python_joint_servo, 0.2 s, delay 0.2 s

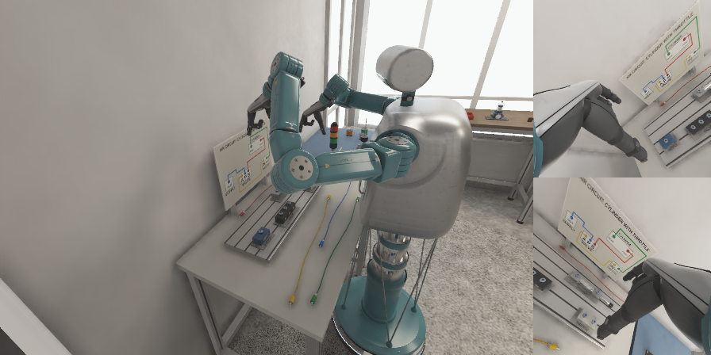R joints 96 25 -64 124 67 -115 86, 407 -75 1203, 0 -1 -100, 100 0 0, 69, tips 15 -11 123, 16 101 125, 6 44 75. L joints 98 54 -42 112 79 -114 46, 432 293 1317, 0 1 -100, -100 2 0, 68, tips 15 11 123, 15 -101 125, 6 -43 74. Torso joints 372. Base. Camera 14 938 1589, 47 -73 -49, -86 -50 -9
right.servo_j([1.674, 0.438, -1.116, 2.171, 1.165, -2.002, 1.506])
right.gripper.move(0.069)
right.move_thumb(0.015, -0.011, 0.123)
right.move_index(0.016, 0.101, 0.125)
right.move_middle(0.006, 0.044, 0.075)
left.servo_j([1.719, 0.950, -0.735, 1.948, 1.376, -1.996, 0.794])
left.gripper.move(0.068)
left.move_thumb(0.015, 0.011, 0.123)
left.move_index(0.015, -0.101, 0.125)
left.move_middle(0.006, -0.043, 0.074)
torso.move(0.372)
base.move(0.000, 0.000, 0.000)

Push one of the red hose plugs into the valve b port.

right.servo_j([1.849, 0.598, -1.346, 2.094, 1.196, -1.817, 1.296])
right.gripper.move(0.042)
right.move_thumb(0.015, 0.007, 0.119)
right.move_index(0.016, 0.079, 0.109)
left.servo_j([1.775, 0.939, -0.872, 1.865, 1.376, -1.814, 0.549])
left.gripper.move(0.043)
left.move_thumb(0.015, -0.006, 0.120)
left.move_index(0.016, -0.078, 0.109)
torso.move(0.373)
